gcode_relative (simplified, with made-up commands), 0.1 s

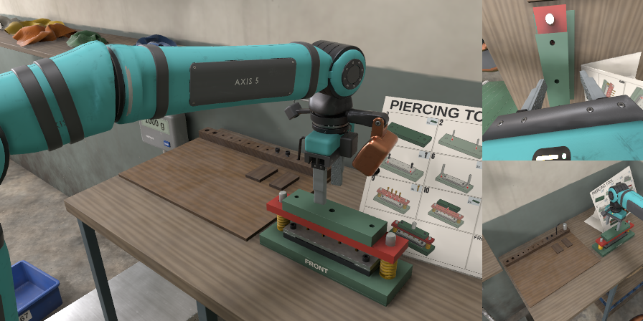R 593 -323 148, 0 0 -100, 99 -17 0, 65. Base. Camera -111 -486 572, 81 39 -45, 40 -91 -6

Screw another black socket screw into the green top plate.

G91 G1 X16.2 Y9.4 Z1.6 A-0.1 B0.1 C7.4 S59.7
